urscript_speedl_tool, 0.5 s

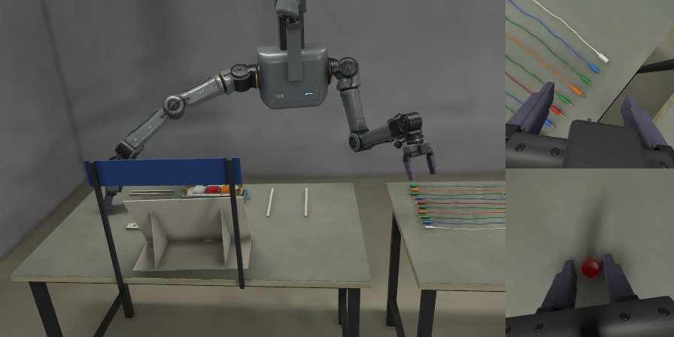R -739 929 1802, -38 92 -13, -31 0 95, 38. L 607 771 1582, 16 91 -39, -93 0 -37, 94. Base. Camera 958, -3 40 91, 100 7 0

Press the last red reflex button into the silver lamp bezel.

speedl(in_tool([-0.001, -0.001, 0.007, 0.00, 0.00, 0.00]), a=5) # right
rq_move(212) # right
speedl(in_tool([0.000, 0.000, 0.000, 0.00, 0.00, 0.00]), a=5) # left
rq_move(0) # left
set_base([0.000, 0.000, 0.000])
